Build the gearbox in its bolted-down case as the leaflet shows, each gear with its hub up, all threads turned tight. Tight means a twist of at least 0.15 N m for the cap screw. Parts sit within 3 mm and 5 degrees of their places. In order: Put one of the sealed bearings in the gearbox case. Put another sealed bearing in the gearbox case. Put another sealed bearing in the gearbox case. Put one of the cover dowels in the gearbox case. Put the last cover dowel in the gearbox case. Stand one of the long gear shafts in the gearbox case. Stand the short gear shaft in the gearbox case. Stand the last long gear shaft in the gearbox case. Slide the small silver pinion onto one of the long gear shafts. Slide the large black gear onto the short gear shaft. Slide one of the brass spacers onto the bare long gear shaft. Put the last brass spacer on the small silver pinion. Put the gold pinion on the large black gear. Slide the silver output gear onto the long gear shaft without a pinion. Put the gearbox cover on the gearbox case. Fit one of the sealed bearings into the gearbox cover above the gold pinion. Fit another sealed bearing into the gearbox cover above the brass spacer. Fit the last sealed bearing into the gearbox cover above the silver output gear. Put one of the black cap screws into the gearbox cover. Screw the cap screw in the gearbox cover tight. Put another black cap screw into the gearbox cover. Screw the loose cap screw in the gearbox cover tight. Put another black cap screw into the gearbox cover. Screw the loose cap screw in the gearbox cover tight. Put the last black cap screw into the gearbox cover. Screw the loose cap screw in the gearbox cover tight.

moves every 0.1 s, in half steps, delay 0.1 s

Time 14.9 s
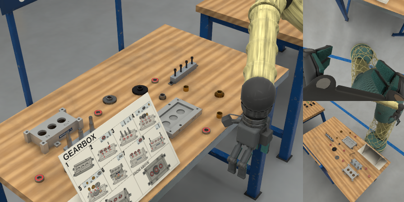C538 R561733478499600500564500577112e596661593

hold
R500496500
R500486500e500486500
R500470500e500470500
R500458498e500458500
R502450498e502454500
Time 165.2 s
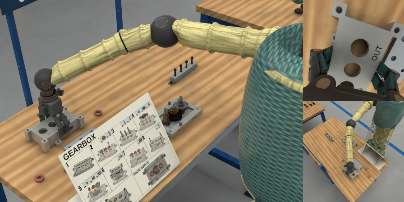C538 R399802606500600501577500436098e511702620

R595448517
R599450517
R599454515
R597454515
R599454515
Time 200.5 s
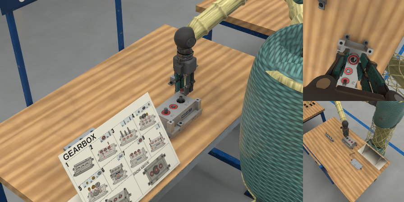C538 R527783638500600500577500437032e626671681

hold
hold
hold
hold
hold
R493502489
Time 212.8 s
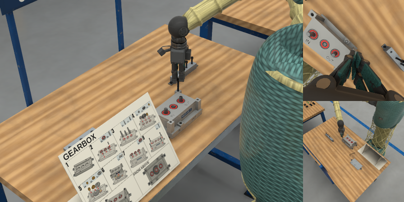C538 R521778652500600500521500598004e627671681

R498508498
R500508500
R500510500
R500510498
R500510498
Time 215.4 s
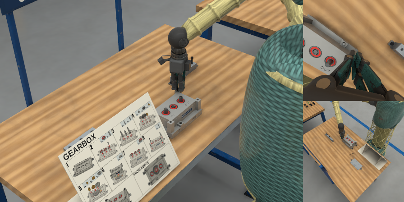C538 R521790651499600500546500589004e623675682

R498502502500602500500e504506502
R498502502500602500500
R500502502500602500500
R500502502500602500500
R498502502500602498500e498508500
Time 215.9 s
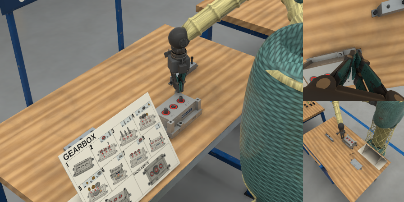C538 R521790651499600500599501516004e623676682

R498502502500602498500
R498502502500602500500
R500502502502602500500
R500502502502602500500e504508502
R500502502500604500500
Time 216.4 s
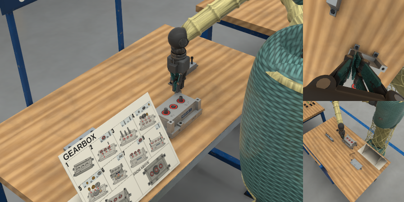C538 R521790651500600500577500436003e623676682

R500502502500604500500
R498502502500602500500
R498502502502602500500
R500502502502602500500e502506500
R500502502500602500500
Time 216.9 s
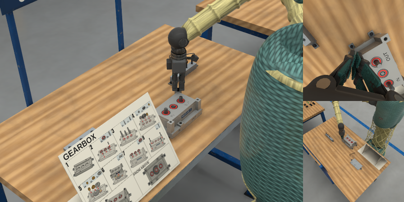C538 R521790651500600501483500401003e624678682

R500502502500602500500
R500502502500602500500
R498502502500602500500e500508500
R498502502500602500500
R500502502500602500500
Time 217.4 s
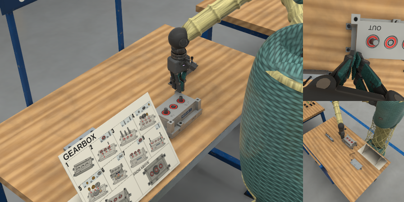C538 R521790651499600500415500448003e624678682

R500502502500602500500
R500502502500602500500e500508500
R498502502500602500500
R498502502500590500500
R498502502500574500511
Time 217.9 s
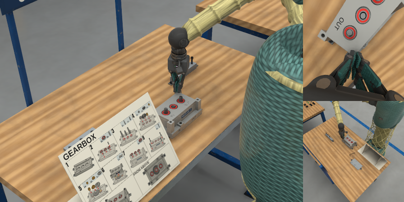C538 R521790651499600501408499539003e625679682

R498502502500548500500
R500502502500522500500
hold
hold
hold
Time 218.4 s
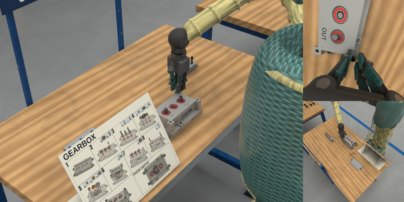C538 R521791652499600501429499570017e625679682

R498500498
hold
hold
R500498498500474500500
R500496498500446500500e502502500
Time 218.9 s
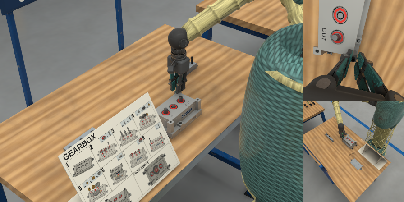C538 R521791652499600501427499568017e625679682

R500496498500422500500
R500498498500408500500
R498500500500402500500
R500500500500400500500e500500500
R500500498502400500500
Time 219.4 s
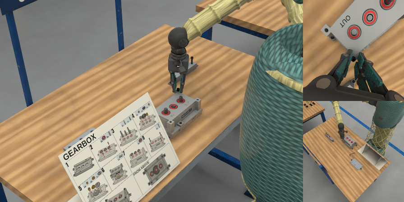C538 R521790652499600500400499505017e624679682

R500500498502400500500
R500498498500398500500
R500498498500400500500e504500500
R500498500500400500500
R500500500500400500500
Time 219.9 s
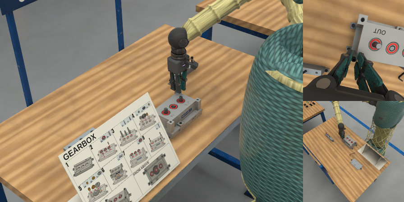C538 R521790652499600501445500417017e624678682

R498500500500400500500
R498498498500398500500e500500500
R500498498500398500500
R500500498500400500500
R498498500500400500500
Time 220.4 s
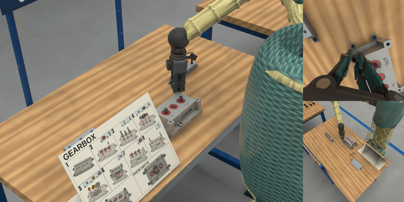C538 R521790652500600500535500406017e624677682

R500500498500400500500
R500500498500400500500e502502500
R500500498500400500500
R500500500500400500500
R500498500500400500500
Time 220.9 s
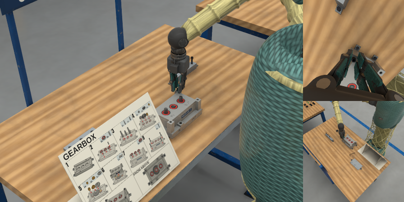C538 R521790652500600500594500465017e623677682

R498498498500400500500
R498498498500400502500
R500498498500400502500e504502500
R500500498502400500500
R500500500502400500500
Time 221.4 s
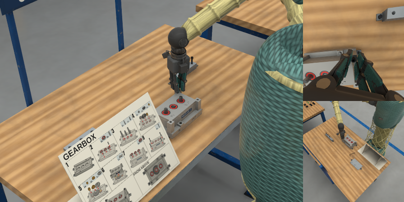C538 R521790652499600500584501555017e623676682

R498500500500398500500
R500498498500410500500e502502500
R500498498500426500483
R502500500500452500500
R500500500500480500500
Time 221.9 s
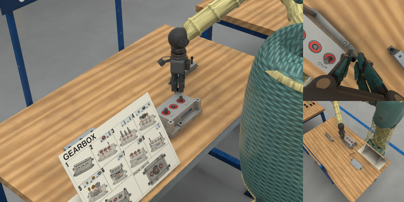C538 R521790651499600500509500600005e623675682

hold
hold
hold
R498500502502526500500
R498500502502554500500
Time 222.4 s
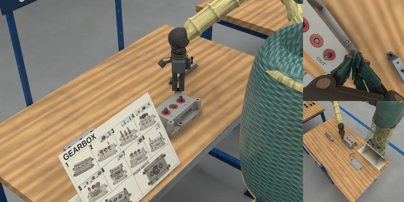C538 R521790651500600500511500599004e623675682

R500500502500578500500
R500500502500594500500e504506500
R500500502500602500500
R500500502500604500500
R498500502500604500500
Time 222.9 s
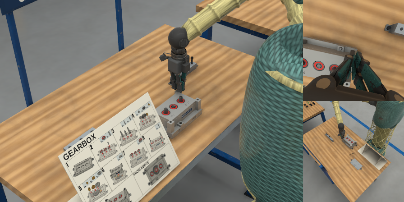C538 R521790651499600500581501559004e623676682

R498500502500602498500e502506502
R498500502500602498500
R500500502500604500500
R500500502502604500500
R500500502502604500500
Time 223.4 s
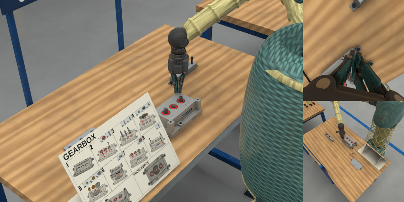C538 R521790651500600500598500478003e623676682

R498500502500604500500e504508500
R498500502500602500500
R500500502502602500500
R500500502502604500500
R500500502500604500500
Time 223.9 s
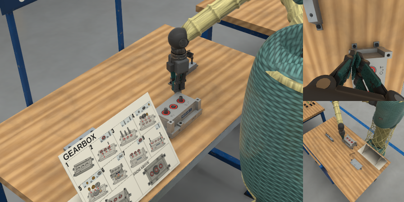C538 R521790651500600500539500408003e623677682

R500500502500602500500e502508500
R500500502500602500500
R500500502500604500500
R498500502500604498500
R498500502502604498500e500506502
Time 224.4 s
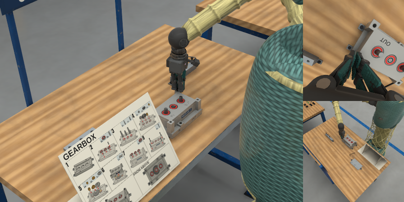C538 R521790651500600500441500419003e624678682

R498500502502604500500
R500500502500602500500
R500500502500602500500
R500500502500604500500
R500500502500604500500e504508500
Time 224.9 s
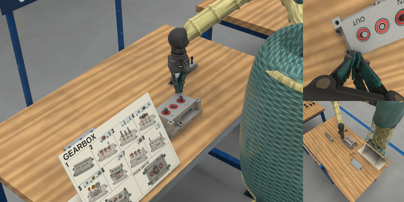C538 R521790651500600500400500491003e624679682

R500500502500604500500
R498500502500594500500
R498500502500576500511
R498500502500550500500
R500500500500524500500
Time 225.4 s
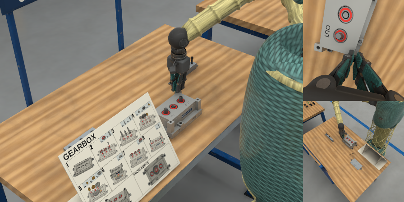C538 R521790652499600500426499568017e625679682

R500500498
hold
hold
R500500498500474500500
R500500498500446500500e500502500
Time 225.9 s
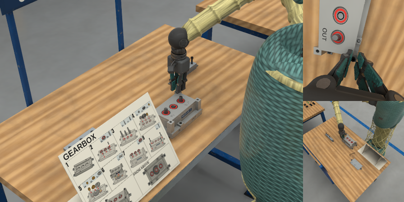C538 R521791652499600500424499564017e625679682

R500498500502424500500
R500498500502408500500
R498498498500400500500
R500500498500400500500e500502500
R500500498500400500500
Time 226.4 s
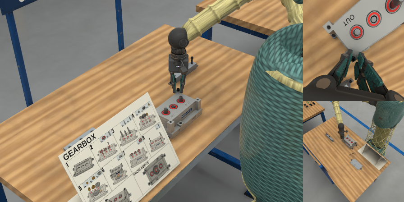C538 R521790652499600500401499486017e625679682

R500500498500400500500
R500500500502400500500
R500500500502400500500e502500500
R500498498500400500500
R500498498500400500500
